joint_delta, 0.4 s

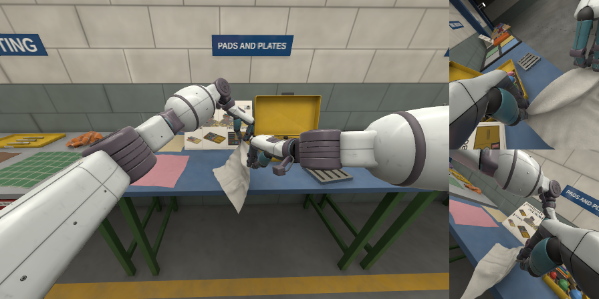R joints 149 57 -117 129 34 -41 76, 721 -104 987, 39 18 -91, 80 42 42, 0, tips 18 52 152, 32 63 155, 5 63 153. L joints 120 8 -65 46 100 -83 -54, 922 -87 988, 0 0 -100, 1 100 0, 0, tips 18 -53 153, 33 -59 154, 7 -63 155. Torso joints 324. Base. Camera 257 0 1301, 88 0 -48, 0 -100 0

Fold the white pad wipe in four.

R551482517447782527208500t507525490i496479491m501494497 L530481498467501476501500t506474489i495516493m500511494 B500500500
